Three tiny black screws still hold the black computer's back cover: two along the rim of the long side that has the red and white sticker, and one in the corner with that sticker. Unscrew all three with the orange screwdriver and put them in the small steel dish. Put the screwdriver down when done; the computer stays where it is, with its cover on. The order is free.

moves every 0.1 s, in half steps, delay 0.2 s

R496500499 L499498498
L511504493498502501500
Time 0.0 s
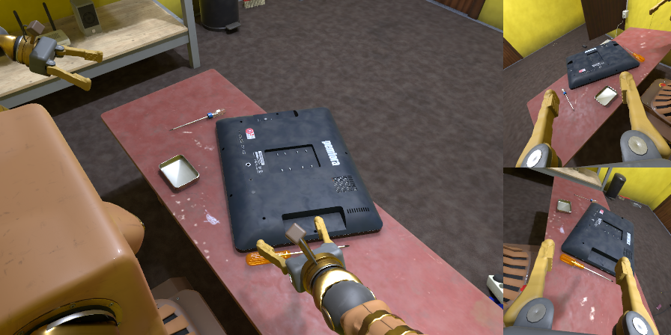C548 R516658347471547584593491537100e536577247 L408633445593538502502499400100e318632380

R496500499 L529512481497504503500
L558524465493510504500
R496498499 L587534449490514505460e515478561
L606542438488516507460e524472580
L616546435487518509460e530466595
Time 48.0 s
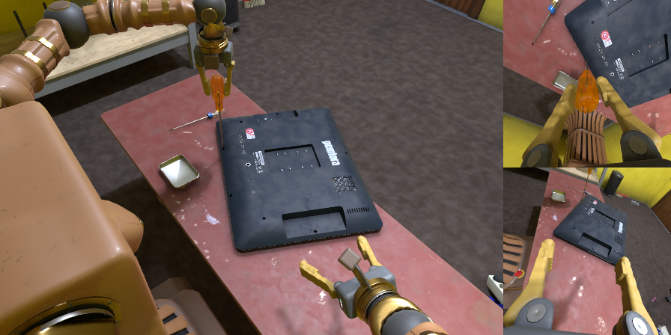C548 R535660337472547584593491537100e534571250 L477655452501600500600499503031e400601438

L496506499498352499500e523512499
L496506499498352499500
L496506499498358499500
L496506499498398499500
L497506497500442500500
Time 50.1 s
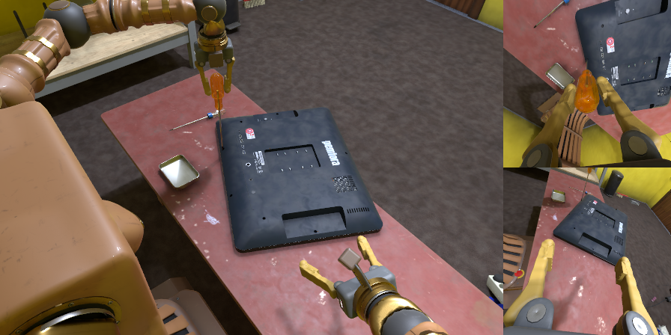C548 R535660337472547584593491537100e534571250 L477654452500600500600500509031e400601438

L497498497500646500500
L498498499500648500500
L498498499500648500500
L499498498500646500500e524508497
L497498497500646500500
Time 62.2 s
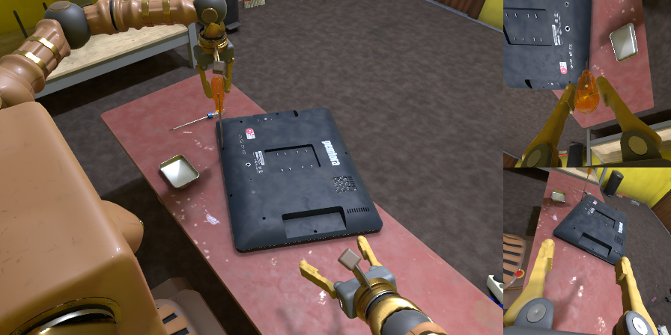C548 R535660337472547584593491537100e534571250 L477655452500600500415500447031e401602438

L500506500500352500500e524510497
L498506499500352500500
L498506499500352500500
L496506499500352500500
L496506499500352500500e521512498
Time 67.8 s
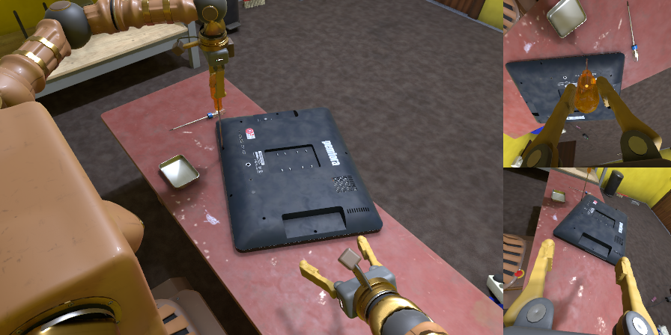C548 R535660337472547584593491537100e534571250 L477654452500600500469500595031e401601438

hold
hold
hold
L498498499
L500500500
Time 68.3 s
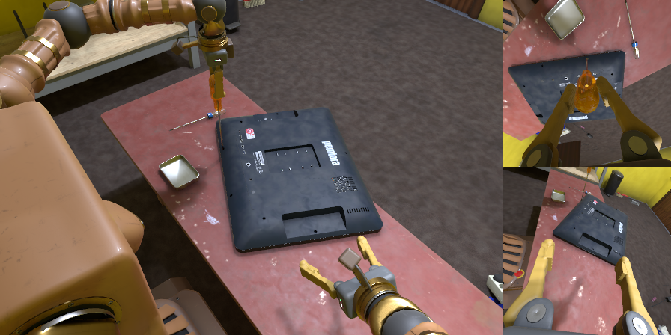C548 R535660337472547584593491537100e534571250 L477654452500600500472500596031e400601438

L500504500
L498510499
L497510497
L497506495500492500500
L495504494500454500500
L497504495500408500500e521512498
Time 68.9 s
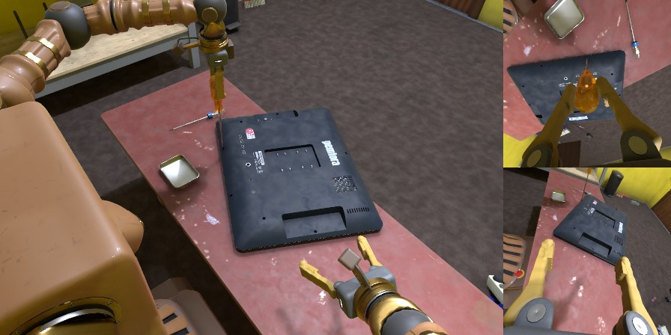C548 R535660337472547584593491537100e534571250 L478655452500600500472500596031e401602438

L496504499498374499500
L496506499498358499500
L497506497498354499500
L499506496500352500500e526510497
L498506499498352499500
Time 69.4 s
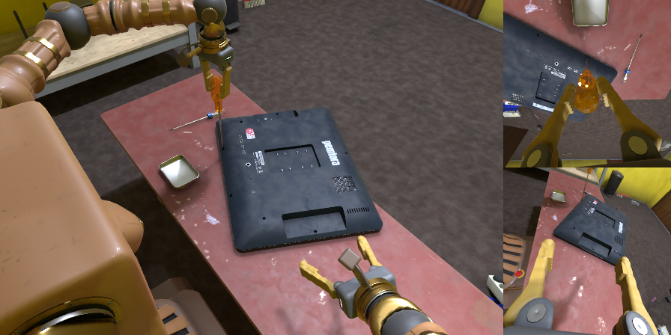C548 R535660337472547584593491537100e534571250 L477655452500600500417500556031e401602438

L495506496499352498500
L496506499499352498500
L497506495501352498500e521512498
L501506498500350500500
L501506498500350500500
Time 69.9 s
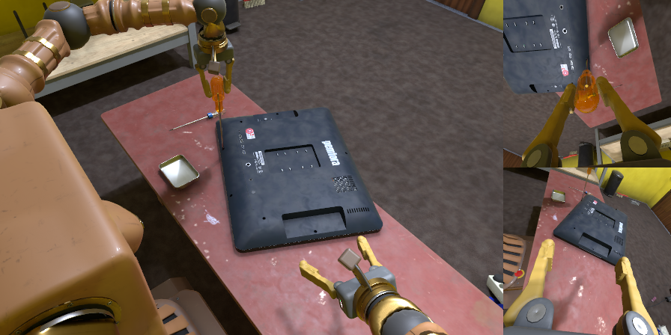C548 R535660337472547584593491537100e534571250 L477655452500600500410500456031e400602438

L497506497501350498500
Re508508523 L494506498501352498500e520512498
L494506498501352498500
L498506499500352500500
L496506499500352500500
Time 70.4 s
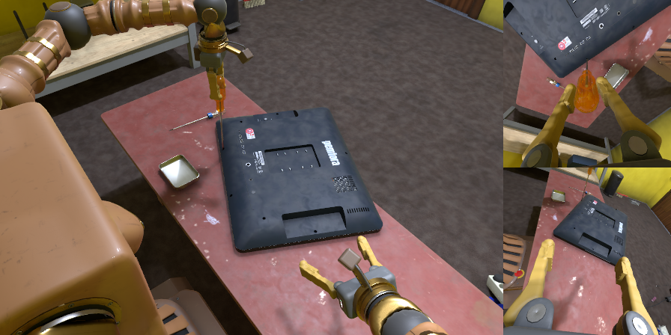C548 R535660337472547584593491537100e534571250 L478655452500600500493500400031e401602438

L497506497500352500500e526510497
L496506499500352500500
L497506497500352500500
Re508508523 L497506497500352500500e524512497
L497506497500352500500
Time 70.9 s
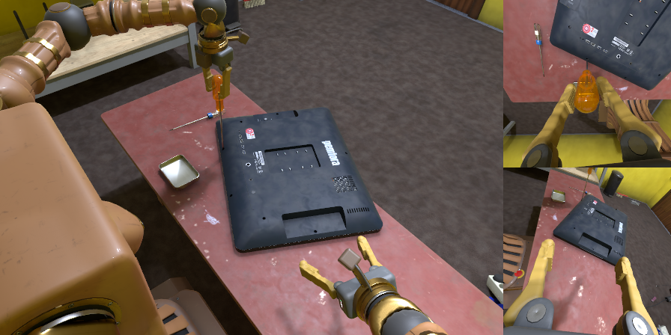C548 R535660337472547584593491537100e534571250 L478655452501600500582500443031e400602438

L496506499498350499500
L496506499498350499500
Re508508523 L496506499498352499500e524512497
L496506499498352499500
L496506499498352499500
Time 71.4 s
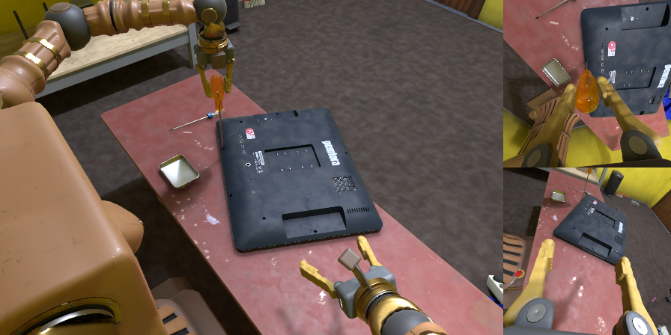C548 R535660337472547584593491537100e534571250 L478655452500600501590499543031e401602438

L497506495500358500500
L497506495500398500500
hold
L496506499498478499500
hold
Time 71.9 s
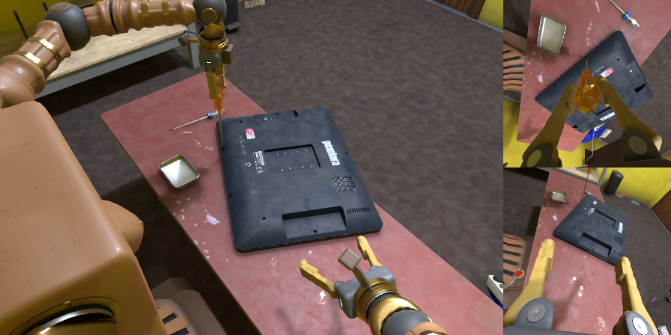C548 R535660337472547584593491537100e534570250 L478655452500600501520499598031e400602438

hold
L496506499
L496502499
L496494499
L498490499499526502500
L500490500499570502500e528508496
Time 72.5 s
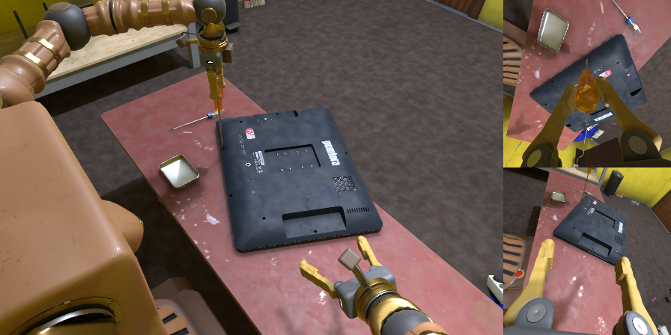C548 R535660337472547584593491537100e534570250 L477655452501600500515500599031e400602438

L498492499500612500500e526510497
L498496499500634500500
L498498499500642500500
L500498494502646501500
L496498499501646498500
